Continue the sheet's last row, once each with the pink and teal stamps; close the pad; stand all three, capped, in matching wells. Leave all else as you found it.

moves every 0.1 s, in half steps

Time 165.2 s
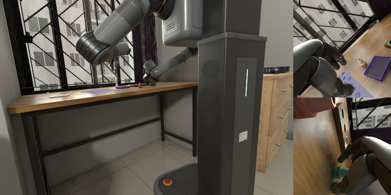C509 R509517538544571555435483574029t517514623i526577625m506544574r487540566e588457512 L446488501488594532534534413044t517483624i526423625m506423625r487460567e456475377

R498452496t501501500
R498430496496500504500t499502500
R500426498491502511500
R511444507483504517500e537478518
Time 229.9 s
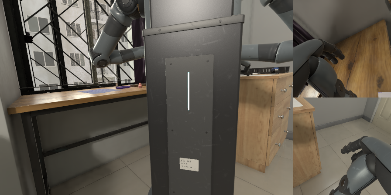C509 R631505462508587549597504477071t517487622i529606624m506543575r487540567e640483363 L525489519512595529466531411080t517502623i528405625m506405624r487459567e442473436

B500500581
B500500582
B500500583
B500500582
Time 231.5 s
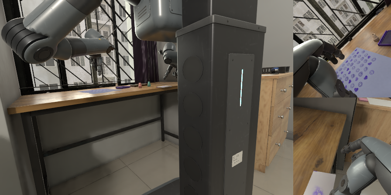C509 R543505502472587541586503551071t517487622i529606624m506543575r487540567e617483439 L427489470488595529537531412080t517502623i528405625m506405624r487459567e426474349

R504500500 L502500504500502500500 B500500510
R502500500
hold
hold
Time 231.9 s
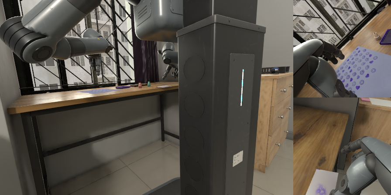C509 R542505502471587541585504552071t517487622i529606624m506543575r487540567e616483440 L426489469488595529537531412080t517502623i528405625m506405624r487459567e426473347

R495514492
R491530483500498500500e494512476
R489538479500496500500e492518464
R489536479e494514470
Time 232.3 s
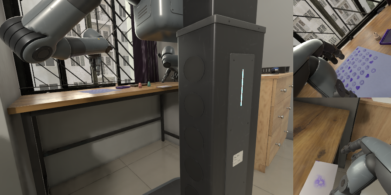C509 R540512498471587540585504553071t517487622i529606624m506543575r487540567e615485436 L426489469488595529537531412080t517502623i528405625m506405624r487459567e426473347

R491530483500498500500
R493522488
R495514492
hold
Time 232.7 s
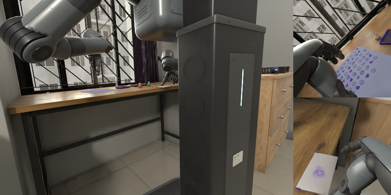C509 R538516496471587540584504554071t517487622i529606624m506543575r487540567e614487433 L426489469488595529537531412080t517502623i528405625m506405624r487459567e426473347

hold
hold
R498506502500498500500
R498516504500496500500
R497520508502496500500
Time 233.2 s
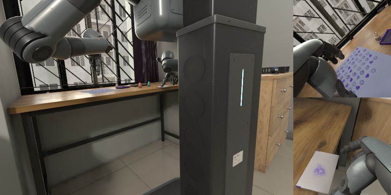C509 R538518497470587540583503555071t517487622i529606624m506543575r487540567e614487433 L426489469488595529537531412080t517502623i528405625m506405624r487459567e426473347

R493518511502496500500
R489510513
R489506515
R491502513
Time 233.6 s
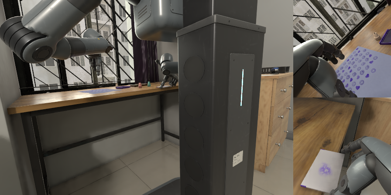C509 R536520500470586540583503556071t517487622i529606624m506543575r487540567e613487434 L426489469488595529537531412080t517502623i528405625m506405624r487459567e426473347

R493500509
hold
hold
hold
Rt500504501i499491501
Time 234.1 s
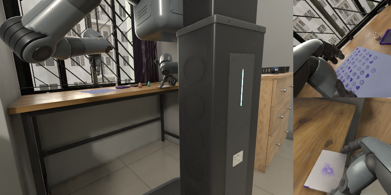C509 R535520500470586540583503556071t517487622i529606624m506543575r487540567e612487435 L426489469488595529537531412080t517502623i528405625m506405624r487459567e426473347

hold
Rt500504501i499492501
Rt500507502i500498501
Rt500512503i500494502m500500498r500500499
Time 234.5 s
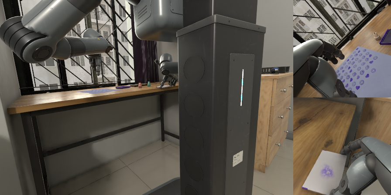C509 R535520500469586540583503556064t517491623i528600625m506543575r487540567e612487435 L426489469488595529537531412080t517502623i528405625m506405624r487459567e426473347

Rt500516503i499488502m500500497r500500497
Ri499485502
Rm500500497r500500497
Rt502513502m500500497r500500497
